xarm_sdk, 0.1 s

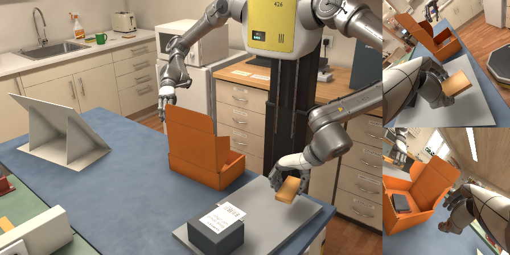R 518 -207 1004, 37 29 -88, 69 55 47, 43, tips 14 22 135, 25 81 135, 6 80 136, -11 81 132. L 533 342 929, 0 -2 -100, -17 99 -2, 44, tips 13 -18 134, 25 -78 135, 7 -79 135, -11 -79 131. Base. Camera 1350 741 1592, -63 -63 -45, -68 73 -6
right.set_servo_cartesian([517.7, -206.9, 1003.5, 152.0, 0.0, 128.8])
right.set_gripper_position(349)
right.move_thumb(13.8, 21.6, 134.7)
right.move_index(25.0, 80.6, 135.4)
right.move_middle(6.1, 80.1, 135.5)
right.move_ring(-11.4, 80.5, 131.5)
left.set_servo_cartesian([533.2, 342.4, 929.2, -178.9, 0.0, -170.2])
left.set_gripper_position(360)
left.move_thumb(13.3, -18.3, 134.0)
left.move_index(25.3, -78.1, 135.3)
left.move_middle(7.1, -78.8, 134.8)
left.move_ring(-11.4, -79.0, 131.4)
base.move(0.0, 0.0, 0.0)

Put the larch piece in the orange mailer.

right.set_servo_cartesian([518.0, -207.0, 1003.4, 152.0, 0.0, 128.8])
right.set_gripper_position(350)
right.move_thumb(13.6, 21.5, 134.7)
right.move_index(25.0, 80.7, 135.3)
right.move_ring(-11.4, 79.8, 131.5)
left.set_servo_cartesian([525.1, 320.3, 948.8, -178.9, 0.0, -163.1])
left.set_gripper_position(242)
left.move_thumb(16.3, -55.3, 123.9)
left.move_index(22.7, -58.5, 130.0)
left.move_middle(6.7, -68.2, 131.8)
left.move_ring(-11.4, -73.9, 130.6)
